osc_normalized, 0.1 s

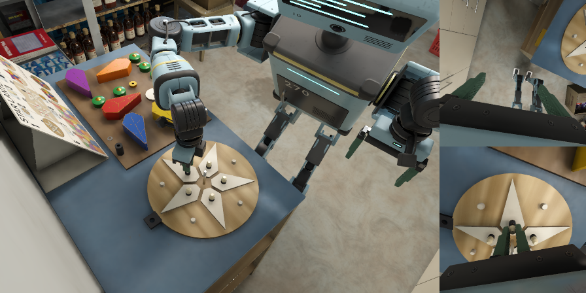R 558 -158 59, 0 0 -100, -94 -34 0, 14. L 377 251 238, 0 0 -100, 0 -100 0, 110. Base. Camera 934 151 784, -53 -30 -79, -59 80 9

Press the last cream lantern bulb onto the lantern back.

[0.006, 0.003, -0.020, 0.000, 0.000, 0.000, 1.00, 0.000, 0.000, 0.000, 0.000, 0.000, 0.000, -1.00, 0.000, 0.000, 0.000]
